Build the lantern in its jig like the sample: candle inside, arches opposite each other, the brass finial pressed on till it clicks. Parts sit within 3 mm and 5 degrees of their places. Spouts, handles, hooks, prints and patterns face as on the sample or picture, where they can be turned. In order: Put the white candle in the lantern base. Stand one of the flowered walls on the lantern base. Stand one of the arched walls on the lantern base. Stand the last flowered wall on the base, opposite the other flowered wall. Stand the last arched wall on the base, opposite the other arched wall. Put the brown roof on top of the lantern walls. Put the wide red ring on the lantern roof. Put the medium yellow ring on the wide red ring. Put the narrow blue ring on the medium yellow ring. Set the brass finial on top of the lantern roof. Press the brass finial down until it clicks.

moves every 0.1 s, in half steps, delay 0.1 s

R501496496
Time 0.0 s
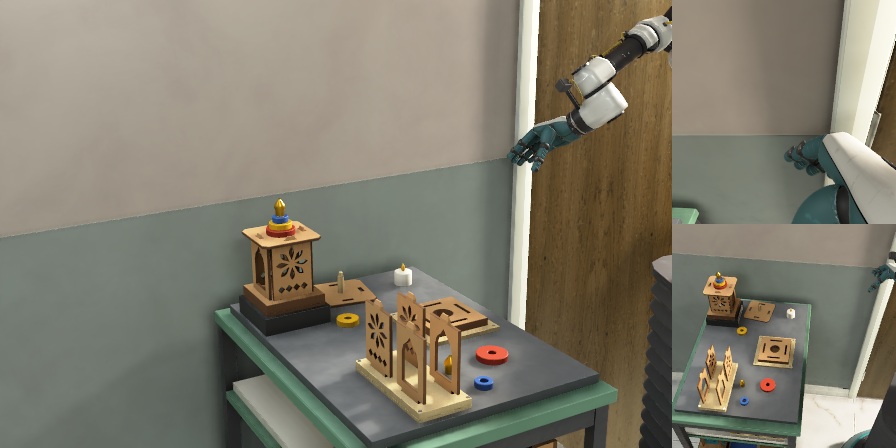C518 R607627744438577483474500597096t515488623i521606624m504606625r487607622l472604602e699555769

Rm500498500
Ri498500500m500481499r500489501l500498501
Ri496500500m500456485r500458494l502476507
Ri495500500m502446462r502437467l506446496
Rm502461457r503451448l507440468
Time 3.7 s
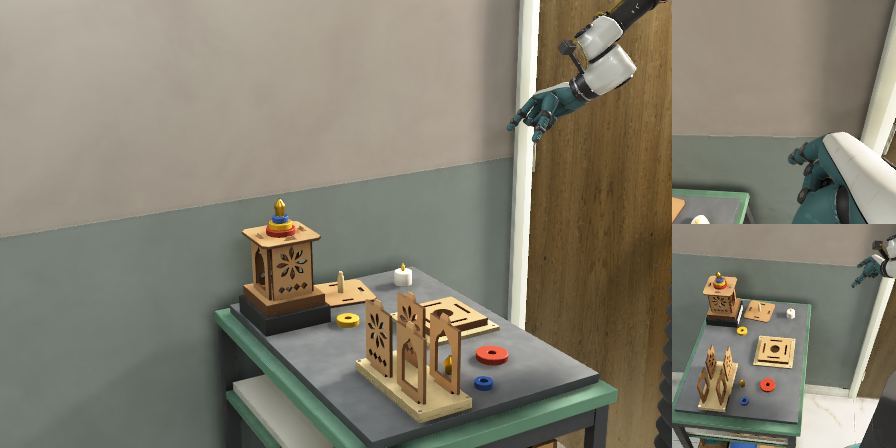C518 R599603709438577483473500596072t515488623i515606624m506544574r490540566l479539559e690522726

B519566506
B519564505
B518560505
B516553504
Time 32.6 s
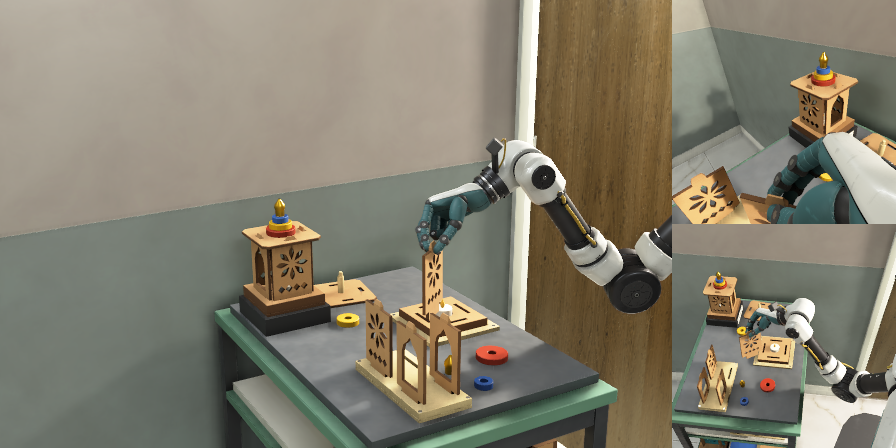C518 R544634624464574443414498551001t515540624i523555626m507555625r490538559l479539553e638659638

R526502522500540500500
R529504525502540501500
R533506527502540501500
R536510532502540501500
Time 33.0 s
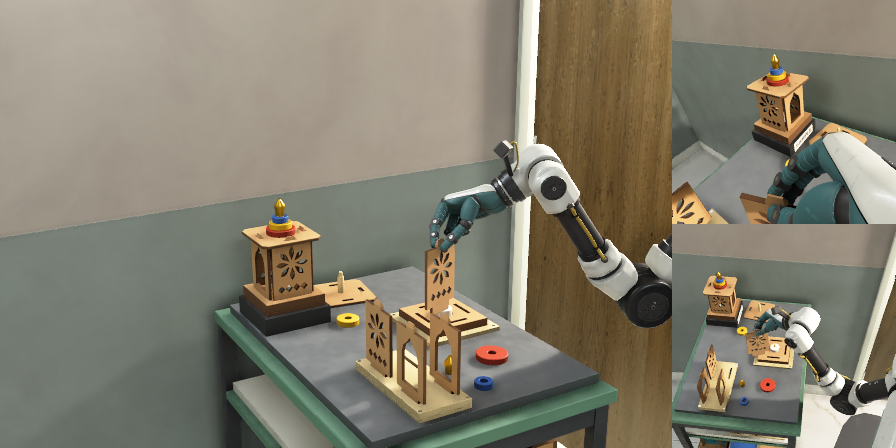C518 R549635629450574454430497572001t516540624i523555626m507555625r490538559l479539553e641662629

R540514537502540501500
R539524538500534500500
R537528535501526498500
R525524524501516498500
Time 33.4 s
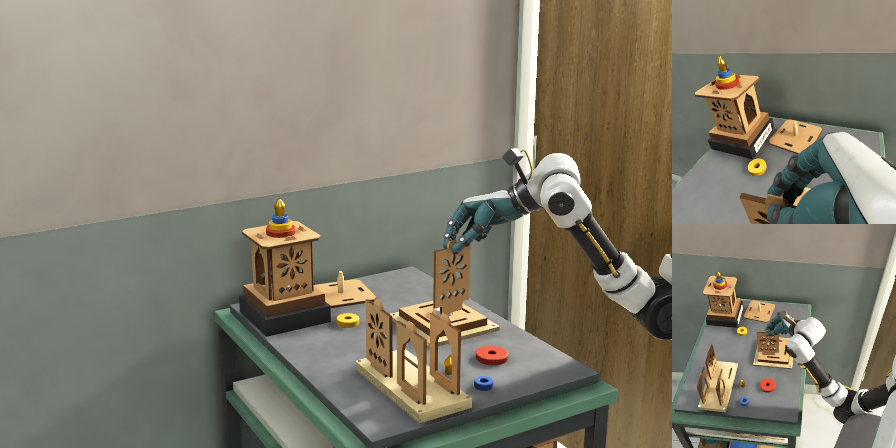C518 R556639637440574468450497587001t516540624i523555626m507555625r490538559l479539553e648666623

R512518511
R504510501500504500500
hold
hold
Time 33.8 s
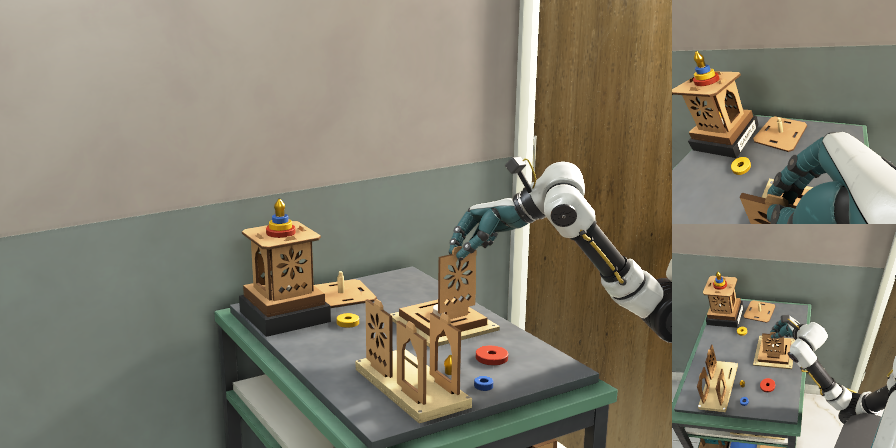C518 R558643639439574472455497589001t516540624i523555626m507555625r490538559l479539553e653668624

hold
hold
R501500498502498501500
R498504499
R498508499
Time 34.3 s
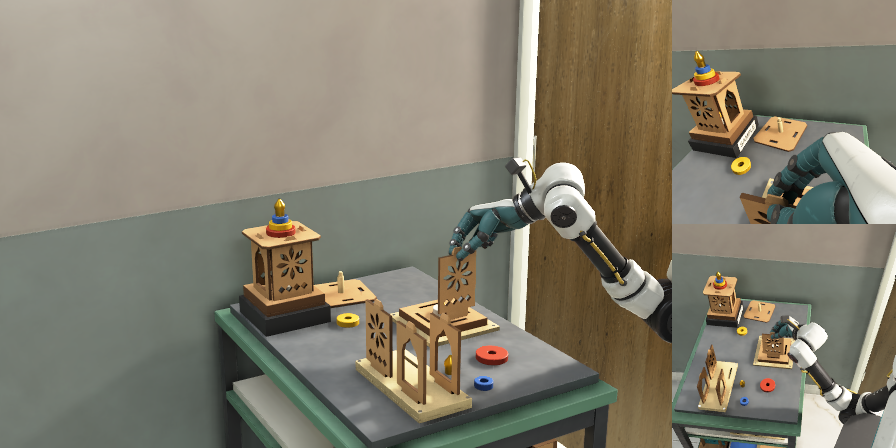C518 R558644639439574472455497589001t516540624i523555626m507555625r490538559l479539553e653668624

R501508498
R504508498
R504508498
R501510498
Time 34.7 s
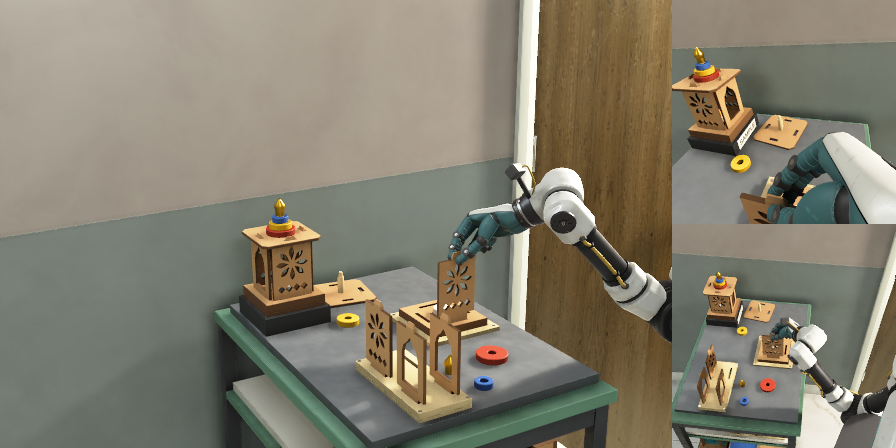C518 R557646640439574472454496589001t516540624i523555626m507555625r490538559l479539553e654669624

R501512498
R501512498
R501514498
R501516498
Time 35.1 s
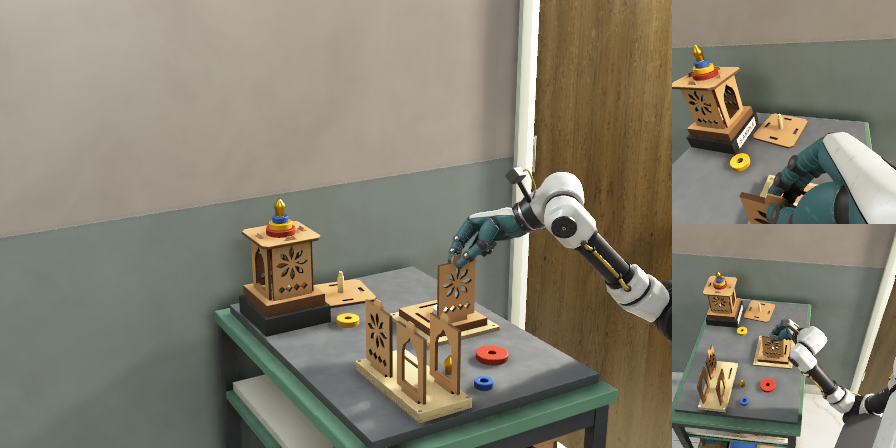C518 R558647640438574472454496589001t516540624i523555626m507555625r490538559l479539553e656669625

R501516498
R499516497
R499514497
R501508496
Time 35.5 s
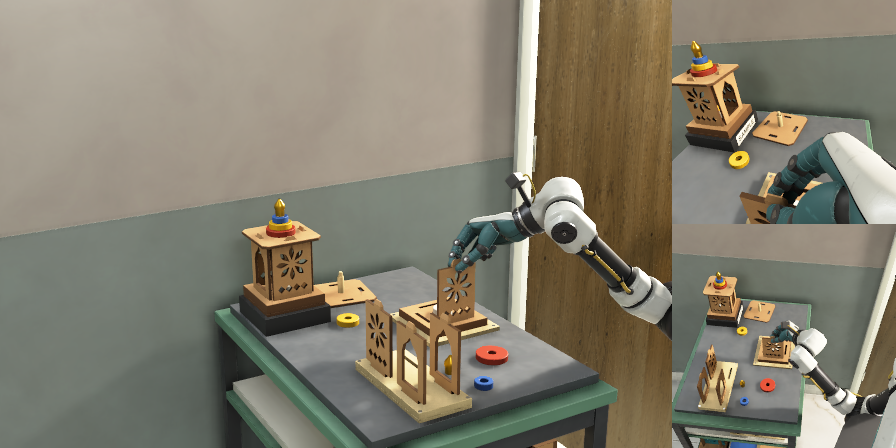C518 R557650640438573472454496589001t516540624i523555626m507555625r490538559l479539553e658670625

R502502497
R499498497
hold
hold
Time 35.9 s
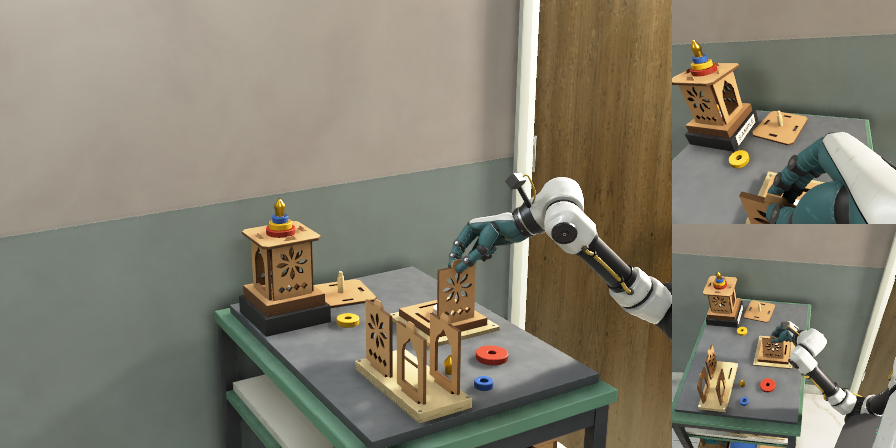C518 R557650640439574472454496589001t516540624i523555626m507555625r490538559l479539553e658670625

hold
Rt501514495i499493497m499493497l500499501
Rt500504499i500498499m500498499
Rt500499500i500501500m500501500l500501500
Rt500497500i500503500m500503500l500501499
Rt500495500i500505500m500505500l500501500
Rt499490500i500509500m500509500r500500502l500500502
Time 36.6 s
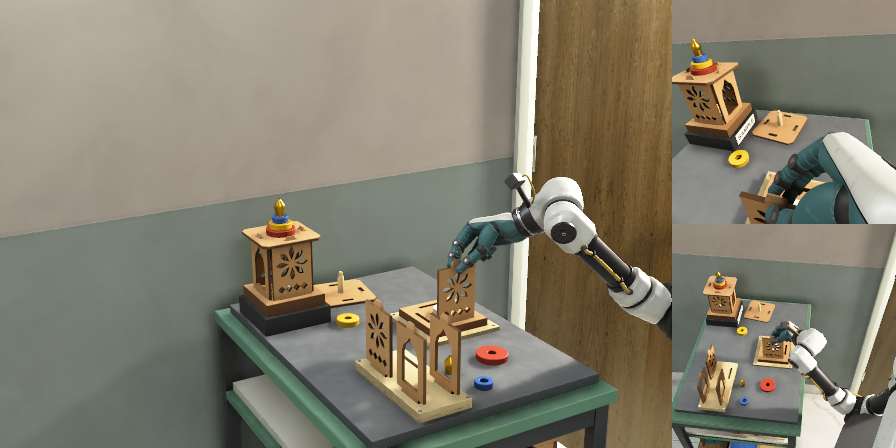C518 R557650640439574472454496589005t516537625i523557626m506557625r490538559l479539553e658670625

Rt499492500i500506500m500506500r500501505
Rt499496500l500500503
Rl500500503
Rr500501502
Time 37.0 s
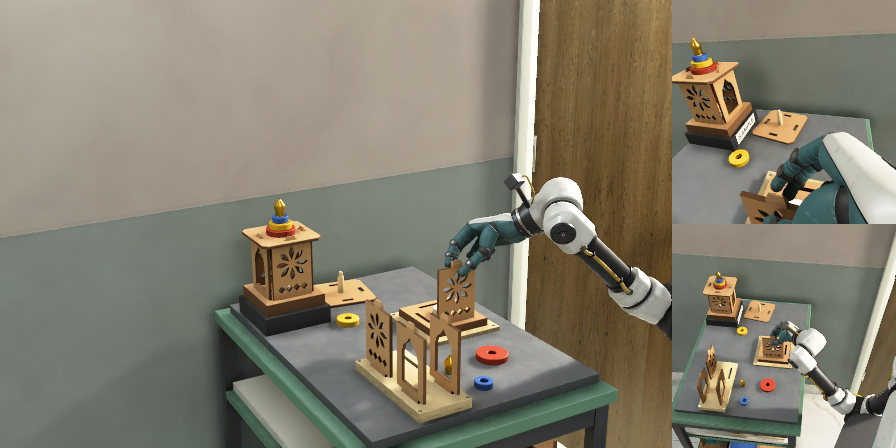C518 R557650639439574472454496589021t515529625i523565626m506564625r490539563l478539556e658670625

R501494498l500500502
R501482498500496500500
R498466496500492500500r500501501l501500501
R487450487500484500500r500501501l501500501
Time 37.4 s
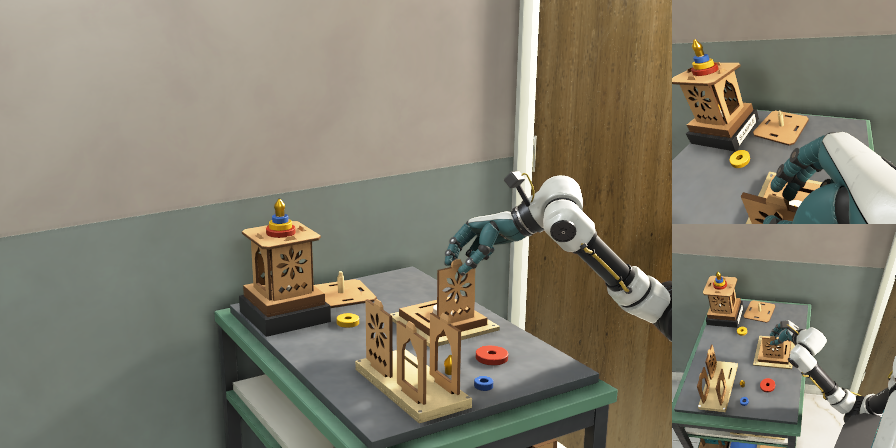C518 R557649639439574471453497588021t515529625i523565625m506564625r490540565l478539558e657670625

R477442477500476500500
R471446464500466500500
R471458457500460500500
R475470452500458500500
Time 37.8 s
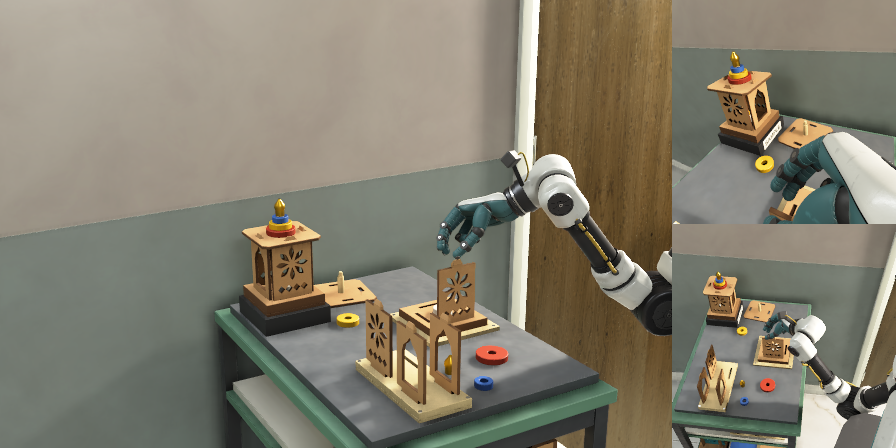C518 R553639634446574461439497579021t515529625i523565625m506564625r490540566l479539559e648666628

R477476448500456500500
R480482448498456499500
R481484446498456499500
R483488447498458499500
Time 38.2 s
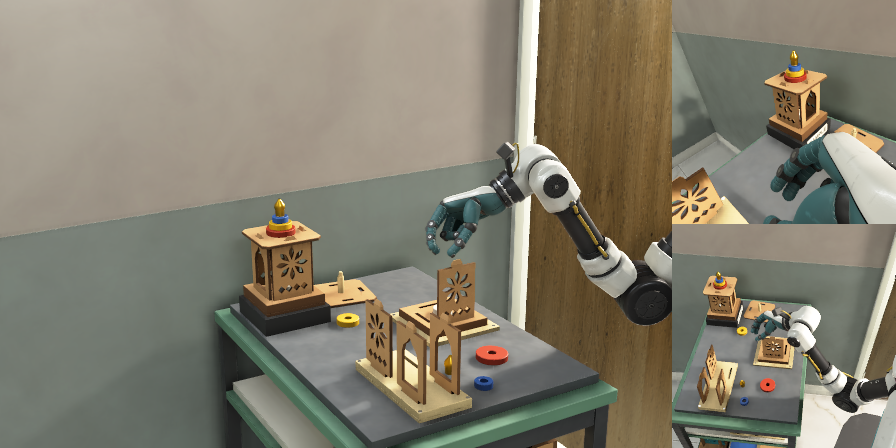C518 R548636624460574447419498558021t515529625i523565625m506564625r490540566l479539559e642662632

R484490446500456500500
R486492445500456500500
R486492445500458500500
R488494443498458499500
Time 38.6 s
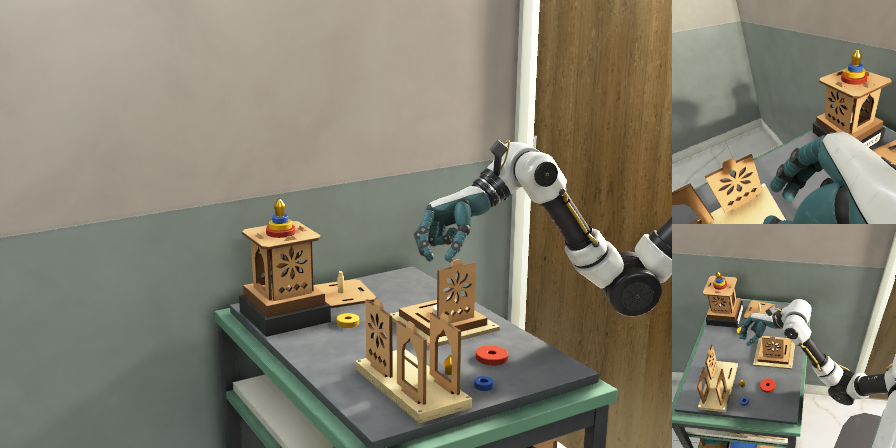C518 R545634614477574437405498532021t515529625i523565625m506564625r490540566l479539559e636658635

R489496442498456499500
R490498440501456498500
R491500438500458500500
R493502435500458500500
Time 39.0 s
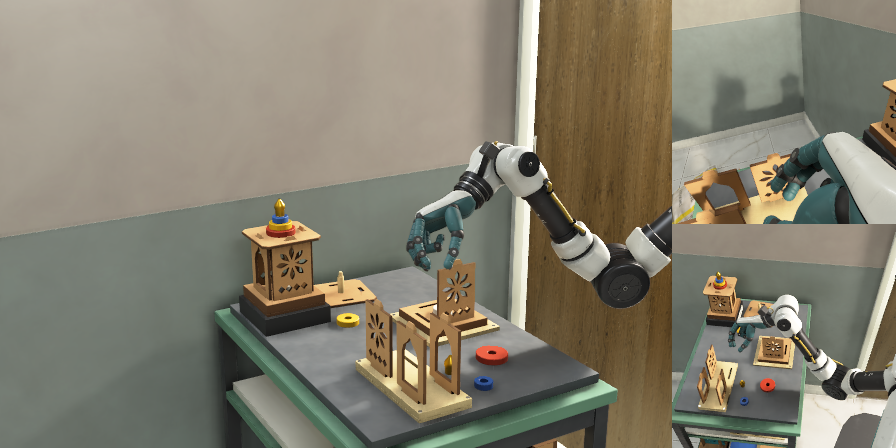C518 R543634603497575433400499504021t515529625i523565625m506564625r490540566l479539559e630654633

R494506433500458500500
R496510427500456500500
R498518424500458500500
R503532420501458498500
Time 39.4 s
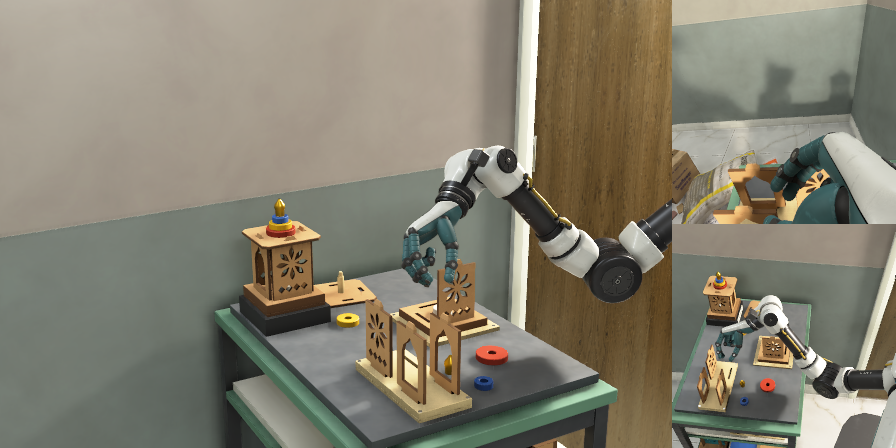C518 R542637590516574435403500475021t515529625i523565625m506564625r490540566l479539559e624648627

R507544425501462498500
R509554448500474500500
R507554476500486500500
R504540493
